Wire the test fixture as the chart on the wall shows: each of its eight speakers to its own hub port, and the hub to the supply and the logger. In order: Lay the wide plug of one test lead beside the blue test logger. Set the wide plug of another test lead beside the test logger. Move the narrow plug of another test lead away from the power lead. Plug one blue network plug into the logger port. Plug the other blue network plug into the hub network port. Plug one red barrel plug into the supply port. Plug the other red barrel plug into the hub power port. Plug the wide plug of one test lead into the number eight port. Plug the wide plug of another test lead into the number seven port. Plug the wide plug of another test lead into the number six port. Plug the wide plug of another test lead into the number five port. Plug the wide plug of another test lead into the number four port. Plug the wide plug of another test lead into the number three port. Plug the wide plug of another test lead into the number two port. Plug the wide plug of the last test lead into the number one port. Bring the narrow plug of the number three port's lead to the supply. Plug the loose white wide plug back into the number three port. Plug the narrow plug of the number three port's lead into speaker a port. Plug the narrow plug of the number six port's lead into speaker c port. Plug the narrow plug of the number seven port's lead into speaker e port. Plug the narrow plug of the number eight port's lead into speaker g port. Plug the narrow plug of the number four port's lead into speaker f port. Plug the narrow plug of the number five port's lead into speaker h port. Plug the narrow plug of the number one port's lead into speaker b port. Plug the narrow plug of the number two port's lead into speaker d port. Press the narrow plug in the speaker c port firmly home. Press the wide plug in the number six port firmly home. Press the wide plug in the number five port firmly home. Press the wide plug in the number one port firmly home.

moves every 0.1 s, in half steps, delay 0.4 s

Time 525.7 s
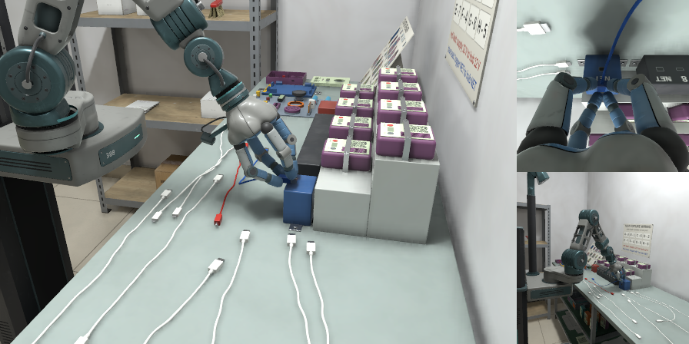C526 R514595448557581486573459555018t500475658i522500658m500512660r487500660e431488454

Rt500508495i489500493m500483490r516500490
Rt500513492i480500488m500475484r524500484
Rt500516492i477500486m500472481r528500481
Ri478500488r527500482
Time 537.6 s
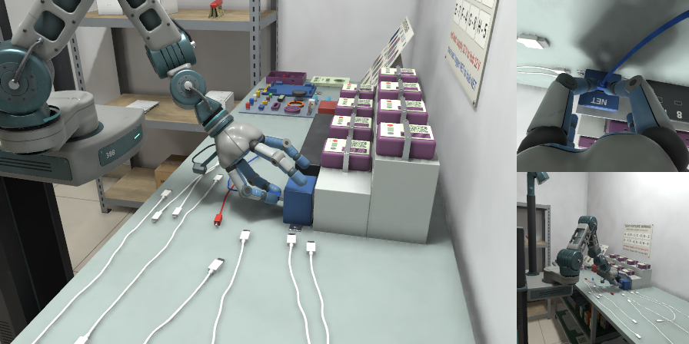C526 R511606450567571478563463568087t500477658i515500655m500583658r413500658e435496462

R471500508
R474500507
R475500505
R482500504
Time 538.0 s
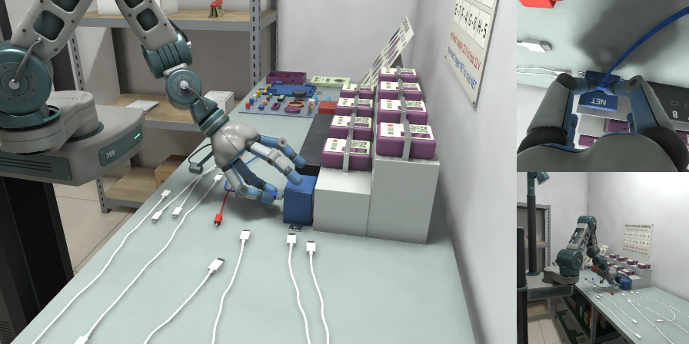C526 R507606451567571478562462568087t500477658i515500655m500583658r413500658e433496463

R487500503
hold
hold
hold
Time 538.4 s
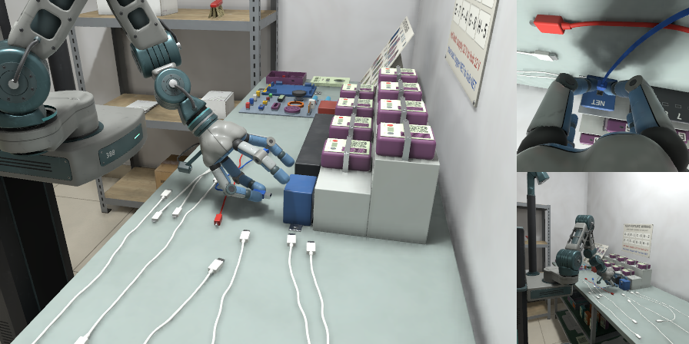C526 R502606452567571478562462568087t500477658i515500655m500583658r413500658e431495464

R505500498
R513500497500498500500
R520502497500496500500
R525500495500494500500
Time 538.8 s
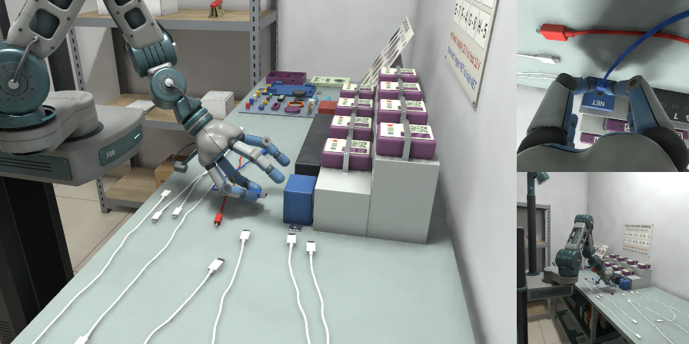C526 R501606453567571478562462568087t500477658i515500655m500583658r413500658e430495465

R525500495500494500500
R521500495
R513500496500498500500
R508500497
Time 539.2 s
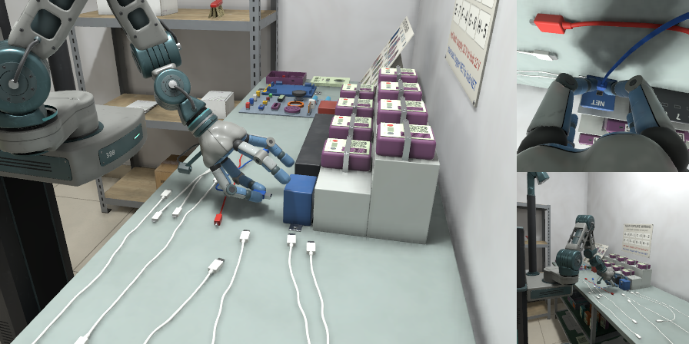C526 R505606452568571480561462570087t500477658i515500655m500583658r413500658e432495463

hold
hold
hold
R499498502
